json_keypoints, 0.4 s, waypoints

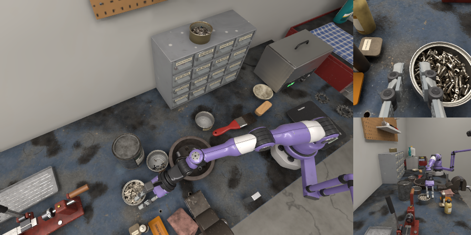R 530 347 38, 59 60 -54, 74 -67 5, 19. Camera 404 399 748, 11 -50 -86, -97 -26 2
{"arm": {"points": [459.7, 275.0, 103.1, 515.6, 360.2, 36.7, 544.4, 334.0, 38.8]}}

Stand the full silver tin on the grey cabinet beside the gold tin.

{"arm": {"points": [459.4, 275.5, 103.5, 522.2, 354.2, 37.4, 537.0, 340.8, 38.5]}}
